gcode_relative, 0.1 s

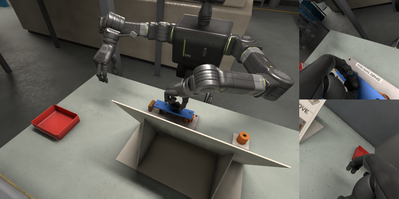R 520 -288 993, 0 0 -100, 100 1 0, 62, tips 15 8 124, 24 85 126, 6 85 125, -10 40 66, -21 39 60. L 509 32 939, 0 0 -100, 40 92 0, 33, tips 15 -22 125, 24 -70 126, 6 -70 125, -10 -40 66, -21 -39 59. Base. Camera 1004 149 1426, -66 -32 -68, -44 90 1

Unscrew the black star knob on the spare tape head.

T1 G91 G1 X-0.2 Y0.4 Z0.2 A0.0 B0.0 C0.0 S62.1
T2 G91 G1 X-0.2 Y0.2 Z0.4 A0.1 B0.1 C10.8 S14.2
T2 M100 (thumb) 1.5 -13.3 -6.6
T2 M100 (index) -0.7 7.7 -2.5
T2 M100 (middle) -0.5 6.7 -2.7
T2 M100 (little) 0.5 0.0 -1.1
